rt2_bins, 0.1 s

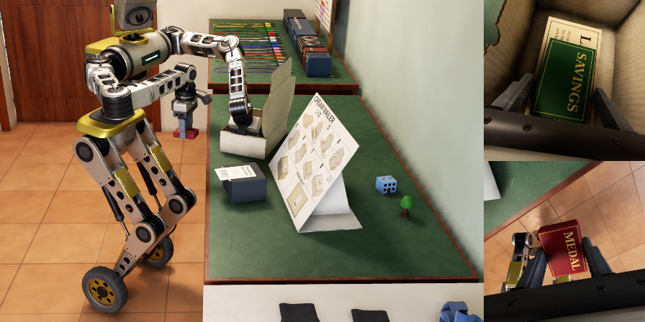R 335 -139 111, 0 0 -100, 18 -98 0, 51. L 475 90 33, -4 63 -77, 100 7 0, 89. Base. Camera 1283 -1724 915, -38 81 -44, 90 43 3

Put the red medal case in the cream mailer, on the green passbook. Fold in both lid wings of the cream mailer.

0 128 128 128 128 128 128 157 128 128 145 127 128 127 48 128 128 128
